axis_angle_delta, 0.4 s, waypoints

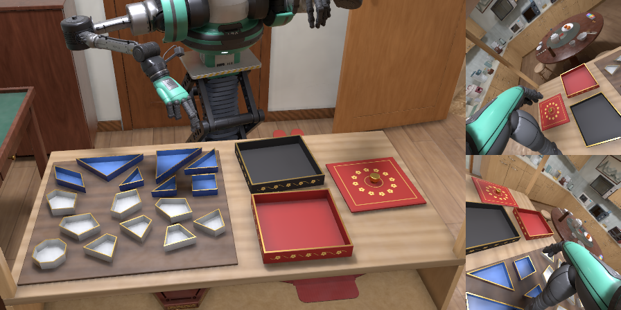R 453 -289 207, 9 5 -99, 92 38 10, 96, tips 15 -12 123, 24 105 124, 6 106 125, -10 40 66, -22 39 60. L 460 86 474, 0 0 -100, -100 0 0, 96, tips 15 12 123, 21 -106 124, 4 -106 125, -13 -107 122, -28 -104 102. Base. Camera 1646 -592 965, -76 29 -59, 36 93 0

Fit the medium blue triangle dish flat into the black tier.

right position: -3.4 5.5 -5.5; rotation: 0.30 -0.73 0.61 13.5; thumb: 0.0 0.0 0.0; index: 0.0 0.0 0.0; middle: 0.0 0.0 0.0; ring: 0.0 0.0 0.0; little: 0.0 0.0 0.0
left position: 0.0 0.0 0.0
base: 0.0 0.0 0.0
